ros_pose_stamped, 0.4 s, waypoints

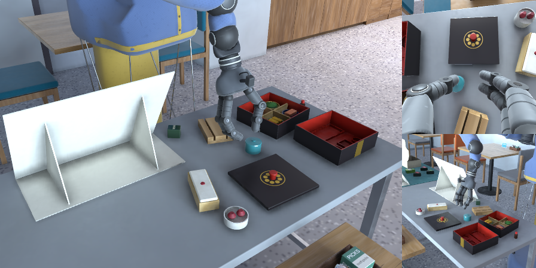R 771 -235 94, 36 -1 -93, -26 -96 -9, 43, tips 0 -33 177, 15 32 178, -15 32 178. Camera 1361 -988 653, -61 60 -52, 70 71 0
pose: {position: {x: 0.7715, y: -0.2352, z: 0.0943}, orientation: {x: -0.973, y: 0.140, z: -0.181, w: 0.021}}
gripper: {position: 0.0426}
thumb: {thumb_x: 0.0000, thumb_y: -0.0334, thumb_z: 0.1766}
index: {index_x: 0.0152, index_y: 0.0317, index_z: 0.1781}
middle: {middle_x: -0.0152, middle_y: 0.0318, middle_z: 0.1783}

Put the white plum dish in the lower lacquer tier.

pose: {position: {x: 0.8396, y: -0.3423, z: 0.0935}, orientation: {x: -0.916, y: 0.344, z: -0.201, w: 0.049}}
gripper: {position: 0.0431}
thumb: {thumb_x: 0.0000, thumb_y: -0.0332, thumb_z: 0.1766}
index: {index_x: 0.0152, index_y: 0.0318, index_z: 0.1781}
middle: {middle_x: -0.0152, middle_y: 0.0319, middle_z: 0.1783}
